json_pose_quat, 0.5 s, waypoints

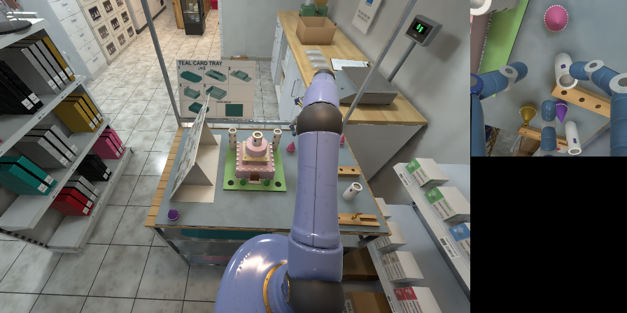R 644 -128 177, 0 0 -100, -6 -100 0, 51, tips 0 -34 146, 29 17 146, -29 17 146. Base. Camera 17 153 757, 64 2 -77, 3 -100 0
{"arm": {"position": [0.644, -0.128, 0.177], "rotation": [0.002, -1.000, 0.030, 0.000], "gripper": 0.051, "thumb": [0.000, -0.034, 0.146], "index": [0.029, 0.017, 0.146], "middle": [-0.029, 0.017, 0.146]}, "base": [0.000, 0.000, 0.000]}

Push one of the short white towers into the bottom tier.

{"arm": {"position": [0.623, -0.175, 0.133], "rotation": [-0.002, -1.000, 0.016, 0.003], "gripper": 0.052}}
